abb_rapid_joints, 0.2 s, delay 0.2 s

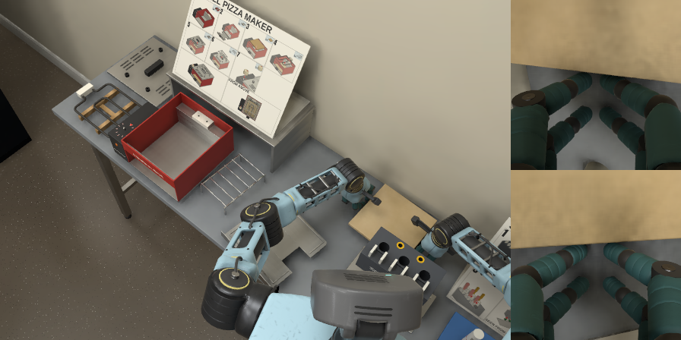R joints 79 30 -107 77 76 -57 71, 568 -150 882, 21 4 -98, 93 -30 19, 13, tips 19 -15 131, 19 15 131, -19 15 131, -19 -14 131. L joints 57 12 -63 49 55 -60 12, 648 86 882, 32 -22 -92, -88 29 -38, 6, tips 19 11 131, 19 -11 132, -19 -11 132, -19 11 131. Torso joints 791. Base. Camera -200 57 2237, 50 23 -84, 42 -91 1
T_ROB_R: MoveAbsJ [78.9,30.0,-106.6,76.5,76.0,-56.6,70.9], vmax, fine, tool0;
T_ROB_R: g_MoveTo 13.3;
T_ROB_R: Set_thumb [18.6,-14.9,131.3];
T_ROB_R: Set_index [18.6,14.6,131.1];
T_ROB_R: Set_middle [-18.6,14.5,131.1];
T_ROB_R: Set_ring [-18.6,-14.5,131.1];
T_ROB_L: MoveAbsJ [57.2,12.5,-62.6,49.5,54.8,-59.5,12.0], vmax, fine, tool0;
T_ROB_L: g_MoveTo 5.8;
T_ROB_L: Set_thumb [18.6,10.9,131.4];
T_ROB_L: Set_index [18.6,-11.1,131.5];
T_ROB_L: Set_middle [-18.6,-11.1,131.5];
T_ROB_L: Set_ring [-18.6,11.2,131.0];
Set_torso [791.4];
Set_base [0.0,0.0,0.0];

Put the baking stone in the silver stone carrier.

T_ROB_R: MoveAbsJ [79.1,28.5,-106.0,75.6,76.2,-57.5,71.2], vmax, fine, tool0;
T_ROB_R: g_MoveTo 13.5;
T_ROB_R: Set_thumb [18.6,-14.5,131.0];
T_ROB_R: Set_index [18.6,14.9,131.2];
T_ROB_R: Set_middle [-18.6,14.9,131.2];
T_ROB_R: Set_ring [-18.6,-14.8,131.2];
T_ROB_L: MoveAbsJ [57.2,12.3,-62.8,51.2,53.9,-60.4,13.9], vmax, fine, tool0;
T_ROB_L: g_MoveTo 5.6;
T_ROB_L: Set_index [18.6,-11.0,131.5];
T_ROB_L: Set_middle [-18.6,-11.0,131.5];
T_ROB_L: Set_ring [-18.6,11.0,131.5];
Set_base [0.0,0.1,0.0];
